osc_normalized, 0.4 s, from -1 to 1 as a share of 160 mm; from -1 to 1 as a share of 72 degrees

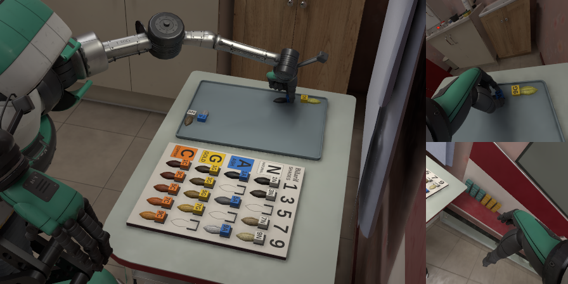R 420 -350 328, 0 0 -100, 100 0 0, 96, tips 15 -12 123, 21 106 124, 4 106 125, -13 107 122, -28 104 102. L 631 600 25, 20 15 -97, 44 -90 -5, 9, tips 15 -29 124, 16 -62 126, 6 -44 71, -10 -40 63, -21 -40 57. Base. Camera 752 -830 950, -19 76 -62, 97 26 2

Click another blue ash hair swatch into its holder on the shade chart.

[0.000, 0.000, 0.000, 0.000, 0.000, 0.000, -1.00, 0.000, 0.000, 0.000, 0.000, 0.000, 0.000, 0.000, 0.000, 0.000, 0.000, 0.000, 0.000, 0.000, 0.000, 0.000, -0.019, -0.158, 0.189, -0.006, -0.003, -0.021, 1.00, 0.000, 0.000, 0.000, 0.000, 0.000, 0.000, 0.000, -0.002, -0.024, 0.001, 0.000, -0.023, -0.003, 0.000, -0.011, 0.000, 0.000, 0.000]
